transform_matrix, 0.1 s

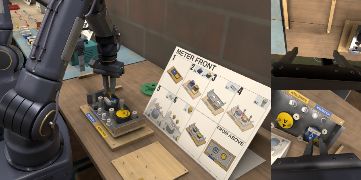R 386 24 105, 0 0 -100, -54 84 0, 17. L 335 238 151, 1 0 -100, 1 -100 0, 110. Base. Camera 15 -777 595, 45 74 -49, 85 -52 0
right matrix: -0.839 -0.545 0.000 0.386 -0.545 0.839 0.002 0.024 -0.001 0.002 -1.000 0.105; gripper: 0.017
left matrix: 1.000 0.009 0.005 0.335 0.009 -1.000 0.001 0.238 0.005 -0.001 -1.000 0.151; gripper: 0.110
base: 0.000 0.000 0.000

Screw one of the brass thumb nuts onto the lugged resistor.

right matrix: -0.839 -0.544 0.000 0.386 -0.544 0.839 0.001 0.024 -0.001 0.001 -1.000 0.100; gripper: 0.000
left matrix: 1.000 0.009 0.006 0.335 0.009 -1.000 0.002 0.238 0.006 -0.002 -1.000 0.151
